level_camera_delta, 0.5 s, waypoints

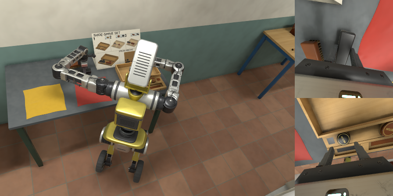R 115 1232 1187, 0 100 0, 92 0 39, 63. L -303 1295 1271, 0 100 0, 29 1 -96, 39. Base. Camera 1337, 13 77 62, 99 -17 0

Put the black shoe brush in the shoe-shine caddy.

R560500549 L520435495499499499491 B500500500
